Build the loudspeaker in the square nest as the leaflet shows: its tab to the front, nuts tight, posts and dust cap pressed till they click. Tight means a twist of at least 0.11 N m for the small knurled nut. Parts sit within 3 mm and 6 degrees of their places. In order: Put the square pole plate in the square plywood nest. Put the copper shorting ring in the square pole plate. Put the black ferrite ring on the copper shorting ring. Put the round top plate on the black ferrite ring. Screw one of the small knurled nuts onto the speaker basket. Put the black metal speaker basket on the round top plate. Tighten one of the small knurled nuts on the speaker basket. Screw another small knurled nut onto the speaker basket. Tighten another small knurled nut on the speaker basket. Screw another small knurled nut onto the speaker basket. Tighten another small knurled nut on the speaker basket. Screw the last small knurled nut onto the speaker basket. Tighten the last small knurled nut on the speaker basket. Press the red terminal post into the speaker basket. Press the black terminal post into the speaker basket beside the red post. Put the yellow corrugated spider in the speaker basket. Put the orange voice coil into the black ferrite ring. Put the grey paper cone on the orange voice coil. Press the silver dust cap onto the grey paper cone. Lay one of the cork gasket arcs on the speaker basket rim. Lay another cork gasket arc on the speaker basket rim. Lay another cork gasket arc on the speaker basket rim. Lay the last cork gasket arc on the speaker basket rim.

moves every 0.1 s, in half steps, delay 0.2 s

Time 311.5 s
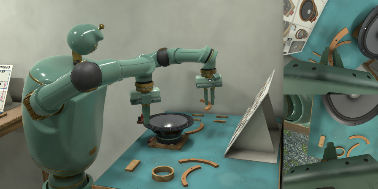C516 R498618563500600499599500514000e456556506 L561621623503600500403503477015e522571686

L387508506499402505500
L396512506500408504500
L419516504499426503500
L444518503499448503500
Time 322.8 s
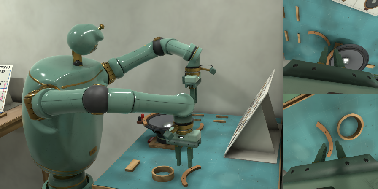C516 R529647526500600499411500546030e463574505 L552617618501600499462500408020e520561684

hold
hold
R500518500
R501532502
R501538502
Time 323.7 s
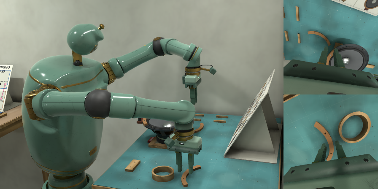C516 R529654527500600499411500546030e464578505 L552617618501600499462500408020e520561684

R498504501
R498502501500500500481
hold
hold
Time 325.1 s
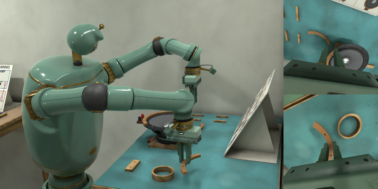C516 R529638527500600499411501546015e461568505 L552617618501600499462500408020e520561684

R482444552500452500500
R471472577500428500500
R465492590501412502500
R465500598500406500500
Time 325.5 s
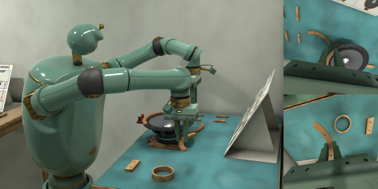C516 R527623534500600499403501524015e460559508 L552617618501600499462500408020e520561684

R465502598500406500500
R464502600500406500500
R463502599501408502500
R464506593501412502500
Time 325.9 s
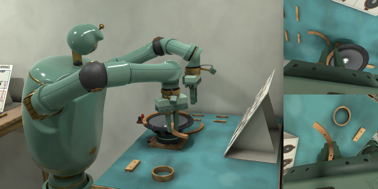C516 R520622554501600499409500458015e462556513 L552617618501600499462500408020e520561684

R469510586500418500500
R475514568500436500500
R483516545500456500500
R490512522500478500500
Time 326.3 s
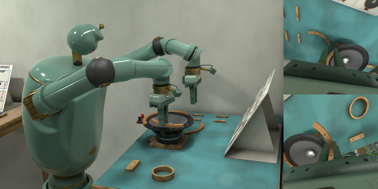C516 R513624573500600499451499413015e466556521 L552617618501600499462500408020e520561684

hold
hold
hold
hold
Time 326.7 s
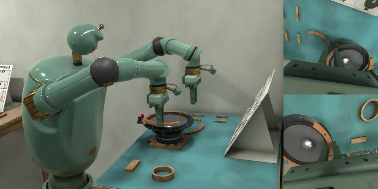C516 R512625577500600499464499407015e467556523 L552617618501600499462500408020e520561684

R500510500
R500518500501498502500
R500518500
R500514500502500499500
R498514501
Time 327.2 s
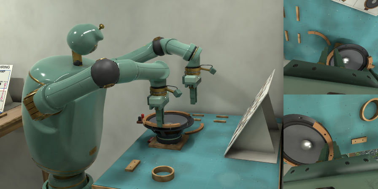C516 R512628577499600499465499406015e468558522 L552617618501600499462500408020e520561684

R498512501
R498508501
hold
hold
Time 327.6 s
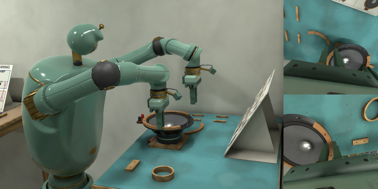C516 R512630577500600500464500407015e468559522 L552617618501600499462500408020e520561684

R500502500500500500514 L503524510500470500510
R499498498500500500505 L511550522500438500500
R495484499 L517572532500416500500
R487466498 L519580535500404500500
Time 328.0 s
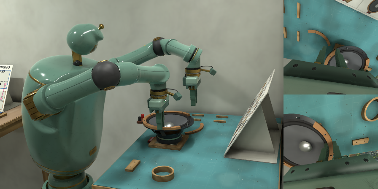C516 R512629577500600500464500407020e468559522 L553623621501600499490499400030e520562685

R475456494 L517584536500398500500
R466454490 L516582535500398500500
R464464491 L516568530499414498500e504528514
R471476494 L512550523499436498500
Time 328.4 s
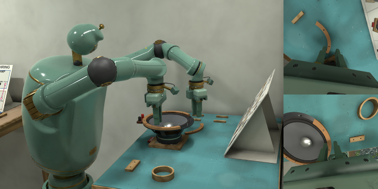C516 R506620576501600500464500407020e464554519 L557640628501600500558499419030e520566688

R484488496 L505530513499464498500
hold
hold
hold
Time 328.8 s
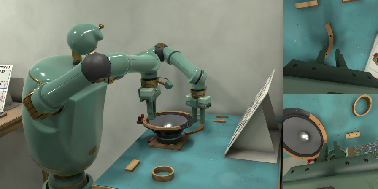C516 R504618575500600500464500407020e462551517 L559646630501600499575498434030e521570690

hold
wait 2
L500516500
L500532500
L498538501
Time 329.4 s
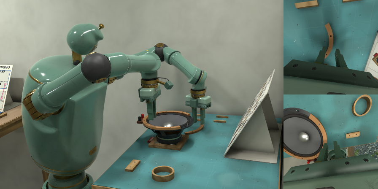C516 R504618575500600500464500407020e462551517 L559646630502600499575498434030e521570690

L498530501
L498520501
L500514500
hold
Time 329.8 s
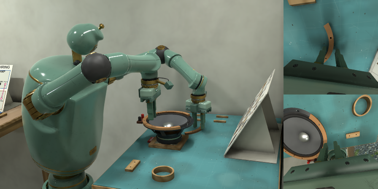C516 R504618575500600500464500407020e462551517 L559653630501600499575498434030e522573689

hold
hold
L497500499500500500481
hold
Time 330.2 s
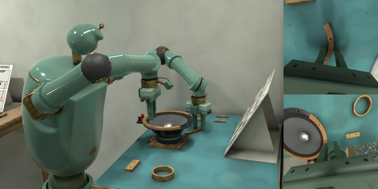C516 R504618575500600500464500407020e462551517 L559654630502600499575498434030e522574689

hold
hold
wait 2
L509488504
L517472509
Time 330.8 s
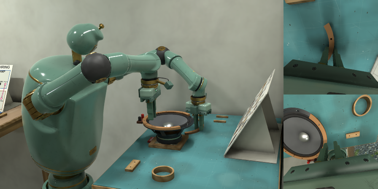C516 R504618575500600500464500407020e462551517 L559653630501600499575498434015e522574689

L519456509
L517442509
L509420504
L502402499
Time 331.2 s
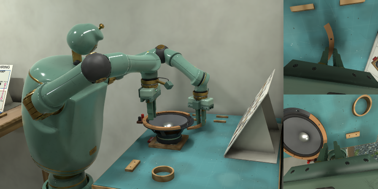C516 R504618575500600500464500407020e462551517 L563643632502600499575498434015e521570690

L495394491503498501500
L488404477501494502500
L474440444500486500500
L460478412500478500500
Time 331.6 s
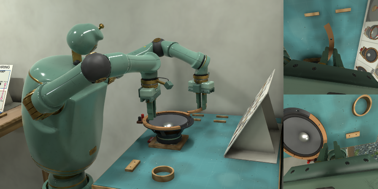C516 R504618575500600500464500407020e462551517 L562624630501600499576498435015e518561688

L453500398500474500500
L454502395500474500500
L453504398500474500500e496472411
L457508404498476501500e495482417
